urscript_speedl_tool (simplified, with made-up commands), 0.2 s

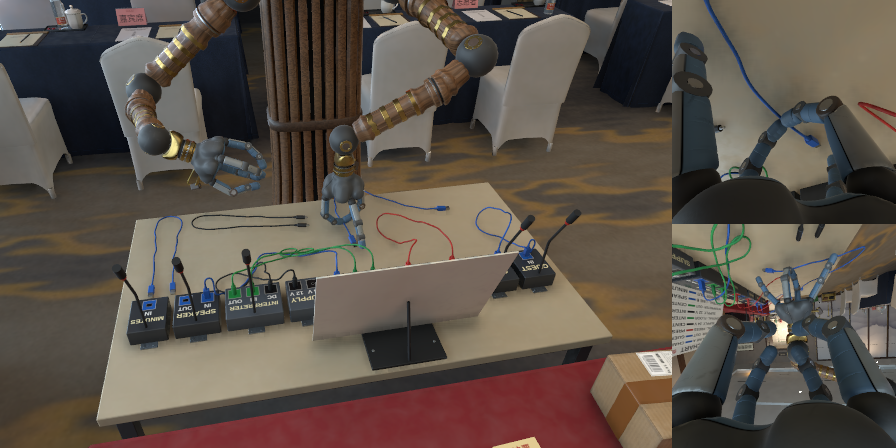R -217 740 1222, 90 43 8, 28 -70 66, 37, tips 0 -28 179, 29 0 179, 0 29 179, -29 0 179. L 22 941 1273, 0 100 0, 90 1 43, 0, tips 0 8 164, 129 0 171, -1 -8 163, -128 0 170. Base. Camera 965, 0 60 80, 100 0 0

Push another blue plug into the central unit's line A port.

right: speedl(in_tool([0.000, 0.000, 0.000, 0.00, 0.00, 0.00]), a=5)
right: rq_move(206)
right: set_thumb([0.000, 0.000, 0.000])
right: set_index([0.000, 0.000, 0.000])
right: set_middle([0.000, 0.000, 0.000])
right: set_ring([0.000, 0.000, 0.000])
left: speedl(in_tool([0.151, 0.007, -0.023, 0.00, 0.00, -0.08]), a=5)
left: rq_move(254)
left: set_thumb([0.000, 0.000, 0.000])
left: set_index([0.000, 0.000, 0.000])
left: set_middle([0.000, 0.000, 0.000])
left: set_ring([0.024, 0.000, 0.009])
set_base([0.000, 0.000, 0.00])
